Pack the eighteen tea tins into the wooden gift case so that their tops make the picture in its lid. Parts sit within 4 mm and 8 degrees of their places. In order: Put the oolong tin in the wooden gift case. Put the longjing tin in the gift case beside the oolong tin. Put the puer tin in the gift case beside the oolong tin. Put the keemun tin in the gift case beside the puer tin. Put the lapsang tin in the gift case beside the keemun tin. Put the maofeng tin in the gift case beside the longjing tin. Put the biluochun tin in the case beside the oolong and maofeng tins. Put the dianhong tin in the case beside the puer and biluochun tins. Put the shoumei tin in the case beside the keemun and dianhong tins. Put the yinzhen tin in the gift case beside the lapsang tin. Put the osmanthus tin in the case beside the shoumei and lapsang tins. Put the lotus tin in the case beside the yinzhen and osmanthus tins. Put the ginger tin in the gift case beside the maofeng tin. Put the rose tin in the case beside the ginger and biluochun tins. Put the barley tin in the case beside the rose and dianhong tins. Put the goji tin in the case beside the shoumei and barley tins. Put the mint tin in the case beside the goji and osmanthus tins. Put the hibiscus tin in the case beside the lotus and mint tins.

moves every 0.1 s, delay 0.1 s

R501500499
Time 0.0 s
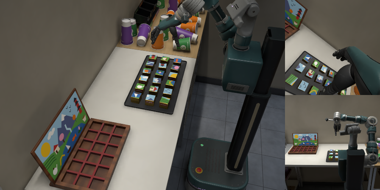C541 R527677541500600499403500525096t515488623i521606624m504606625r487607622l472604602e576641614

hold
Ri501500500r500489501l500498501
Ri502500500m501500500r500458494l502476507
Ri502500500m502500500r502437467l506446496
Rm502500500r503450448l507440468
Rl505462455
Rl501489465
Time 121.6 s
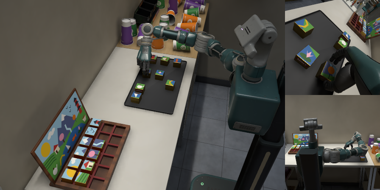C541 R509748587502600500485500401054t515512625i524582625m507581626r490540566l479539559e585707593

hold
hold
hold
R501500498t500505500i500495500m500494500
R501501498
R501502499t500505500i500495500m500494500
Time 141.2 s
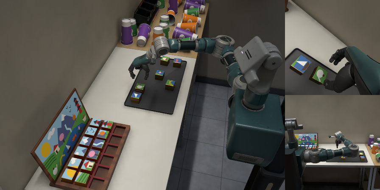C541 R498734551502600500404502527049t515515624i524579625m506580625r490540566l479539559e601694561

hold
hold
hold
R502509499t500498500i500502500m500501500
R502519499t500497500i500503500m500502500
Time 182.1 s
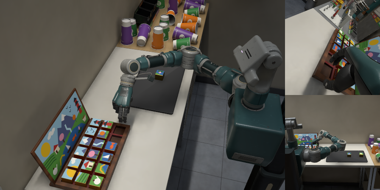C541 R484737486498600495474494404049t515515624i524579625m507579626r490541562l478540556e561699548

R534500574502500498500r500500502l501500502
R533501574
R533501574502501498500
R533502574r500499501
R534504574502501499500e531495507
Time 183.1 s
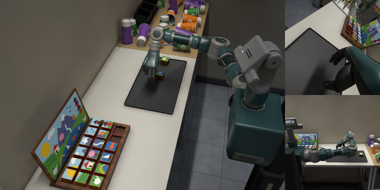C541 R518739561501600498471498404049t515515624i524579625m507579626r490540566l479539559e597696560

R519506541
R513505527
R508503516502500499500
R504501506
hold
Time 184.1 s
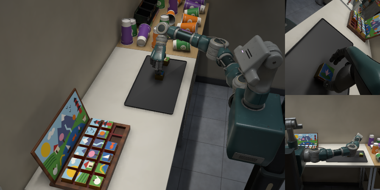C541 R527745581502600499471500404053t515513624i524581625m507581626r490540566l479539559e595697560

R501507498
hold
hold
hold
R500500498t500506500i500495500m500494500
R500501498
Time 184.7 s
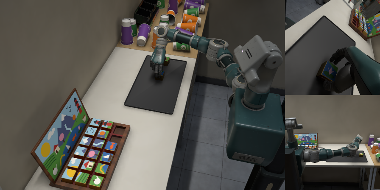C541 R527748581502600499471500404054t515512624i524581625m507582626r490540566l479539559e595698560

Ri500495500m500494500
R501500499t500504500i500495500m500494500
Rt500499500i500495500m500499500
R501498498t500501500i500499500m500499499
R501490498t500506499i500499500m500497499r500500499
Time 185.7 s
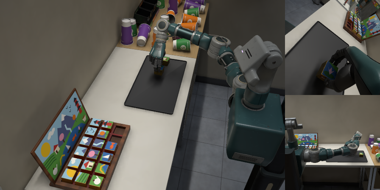C541 R525736578501600499467500406042t515518624i523575625m506574625r490540563l479539556e597694560

R475482442499521502500r500500497l500500498
R471492434499524503500
R468498430499526503500r500501497l500500498
R468499429499526503500
R467499428500526503500e494497501
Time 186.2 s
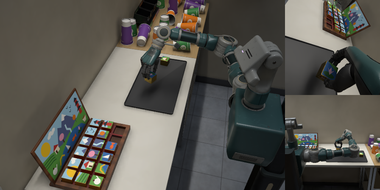C541 R511730548499600499434499425041t515518624i524574626m506574626r490540559l479540553e605694561

R468499427500526503500r499501498l500501498
R467499426500526504500
R468500426500526503500
R468501426500526503500r500502499l500501499
R468503426500526502500
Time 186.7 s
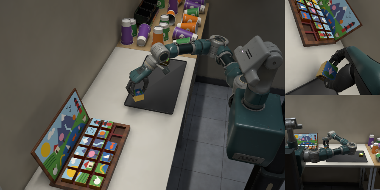C541 R495730513495600503408497462041t515518624i524574626m506574626r490541556l478541551e593693560

R468505426500526502500
R468506427501526502500e421501464
R470505431501526502500e422499453
R473506437501524501500e429499446
R478506447501520501500
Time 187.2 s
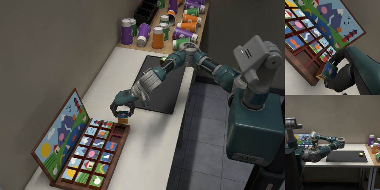C541 R478733479494599509400493505041t515518624i524574626m506574626r490543556l478542551e556694545

R483505458501515501500
R489503471501510500500
R494503482500506500500
R497501491500503501500
hold
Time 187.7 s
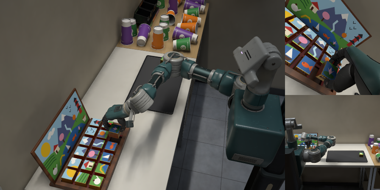C541 R471735463495599511404492525041t515518624i524574626m506574626r490543556l478542551e536694525

hold
hold
R501508499500499501500
R501516499500498502500
R502519499
R502516499
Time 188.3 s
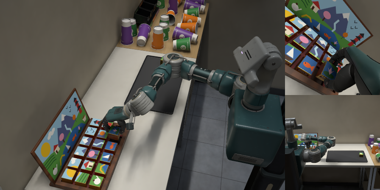C541 R471738463493599511404491525041t515518624i524574626m506574626r490543556l478542551e536697525

R502511497
R503508495e499501498
R503504496
R502503498499500501500
R501504501497500501500
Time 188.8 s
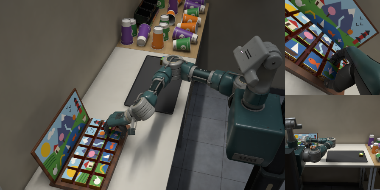C541 R472744462493599511403490524041t515518624i524574626m506574626r490543556l478542551e537699525

R501505503495500502500
R501503502496500501500
hold
Rt500511498i499494498m500494498
hold
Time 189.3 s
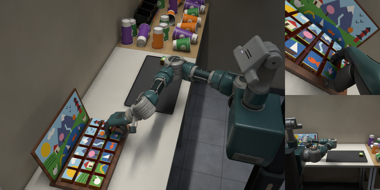C541 R472746462491599506404490525041t515518624i524574626m506574626r490543556l478542551e539701528

hold
R501501500499500501500t500506500i500498500m500497500
R501503501498500501500t500501500i500500501m500500501
R502503501498500501500t500499500i500501501m500501500
R502499499t500499500i500502500m500502500
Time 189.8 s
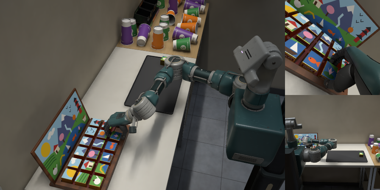C541 R472746463490599504404490525043t515517624i524575625m507575626r490543556l478542551e539702528

R502491498t500498500i500502500
R502483500t500497500i500503500m500503500
R505477509500503500500t500498500
R510476521500507499500t500499500i500502500m500503500r500499502l500499501
R517483538499512499500t500501500r500498506l501498505e519490522
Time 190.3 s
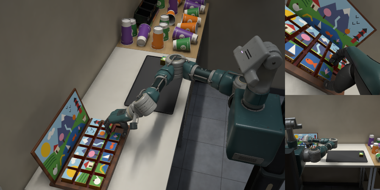C541 R473741464490599504404489526049t515514624i524578626m507578626r490543556l478542551e540700530

R522491551499516499500m500501499r500499505l500498504e527493528
R526498563500520498500r500499503l501498504e535497533
R528500568500522498500r500498503l501499504e540499533
R530500570500523498500r500498504e543499531
R530500571500523499500r500499503l500501503e546497529
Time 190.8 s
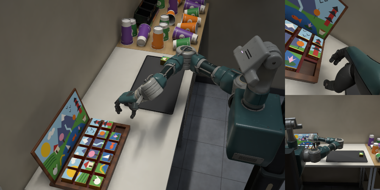C541 R485737494493600505417492556050t515514624i524579626m507580625r490540563l479539557e559696547

R529499571499523499500l500500501
R529499571499523499500r500501501l500500501
R530499571499523498500r500501501
R530500571500523498500
R530500571500523499500e544493512
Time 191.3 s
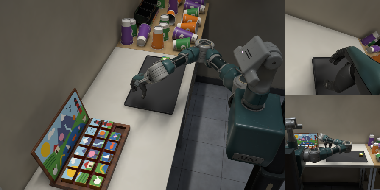C541 R499737526497600505442494581050t515514624i524579626m507580625r490540565l479539559e579696556

R530500571499523499500
R530500571499523499500
R530502571499523499500
R530504571499523500500
R530505571499523500500
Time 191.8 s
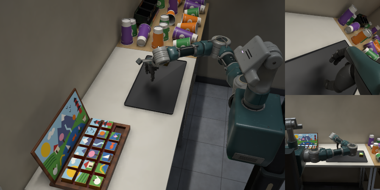C541 R514737562501600503479497598050t515514624i524579626m507580625r490540566l479539559e598694561

R530505571500523500500
R530505570500522500500
R529506566499521500500e504497501
R527505561499520500500
R522504551500517500500
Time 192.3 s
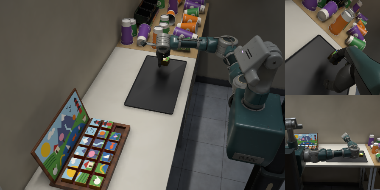C541 R529740598502600500517499598050t515514624i524579626m507580625r490540566l479539559e606694561

R518504540500513500500
R512502526501509500500
R507501515501506500500
R503500506
hold
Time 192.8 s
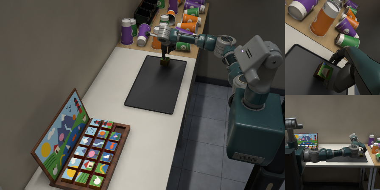C541 R536742617502600499538500592050t515514624i524579626m507580625r490540566l479539559e604694561

hold
hold
R501507498t500497500i500503499m500502500
R501514498
R501516499i500502500
R501512499
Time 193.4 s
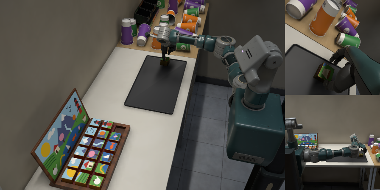C541 R537745617502600500539500592053t515513624i524581625m507581625r490540566l479539559e604695561

R501506498
hold
R500499499
hold
hold
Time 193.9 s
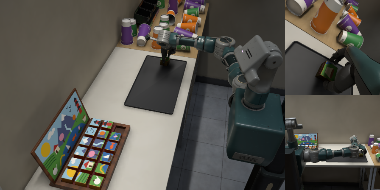C541 R537749617502600500539500592055t515512624i524582626m507582625r490540566l479539559e603695561

R501500498t500506500i500495500m500495500
R501501498
R501501499i500495500m500495500
Rt500504500i500495500m500496500
Rt500504500i500495500m500496500
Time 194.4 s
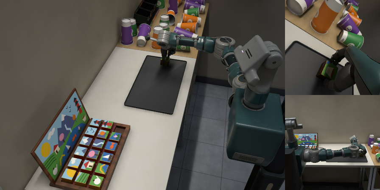C541 R537749617502600500539500592045t515517624i524577626m507577625r490540566l479539559e603695561

R500498498t501500500i500499500m499500500
R500490498t501505499i500498499m500499499
R500480497t501510498i499496499m500497499r500500497l500500498
R498466492500496500500t500512498i499494499m500495499l501500497
R495458483500490500500r500500497
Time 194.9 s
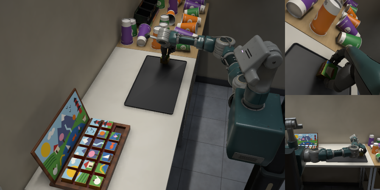C541 R536745617502600500538500592042t515518624i524575625m507576625r490540564l479539558e603695561

R488460468501479500500i499493499m500494499r500500497l501501497
R481469453501470500500r500500497
R474482439502460499500r500500497l500500498
R470492429502454499500i500494499r500500497l500500498
R468499424502451499500
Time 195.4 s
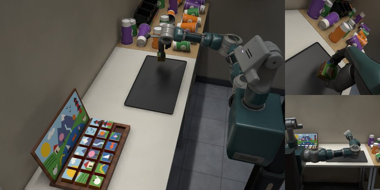C541 R528730597502600502491498600041t515518624i523575625m507575625r490540560l479540554e610692561

R468499424501450500500r500501498l500501498
R468499424501450500500
R468499424501450500500
R468500423501450501500r499501499l500501499
R468500423501450501500
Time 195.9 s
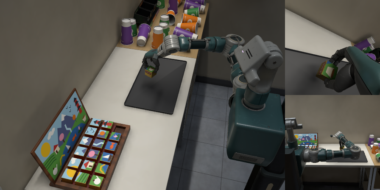C541 R512730559500600506419497558041t515518624i524575625m507575625r490541557l479541552e613692561

R468501424501450501500
R467501424501450501500r500501499
R467502424500450502500e459497498
R467504424500450502500e452495495
R467504425500450502500
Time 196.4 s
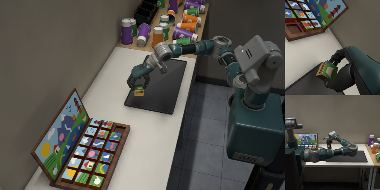C541 R496731522495600504403496476041t515518624i524575625m507575625r490542556l478541551e598695560

R468507425500451502500
R469506428500453502500
R472507433500457502500
R477505444499464501500
R483505455499471501500
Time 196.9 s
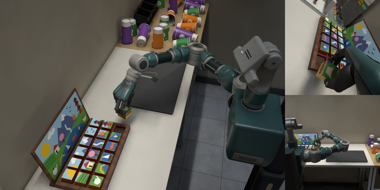C541 R480734487492600498451494413041t515518624i524575625m507575625r490542556l478541551e567698551

R489503470500480501500e471505479
R493503481500488501500e482501486
R497501491500495501500
hold
hold
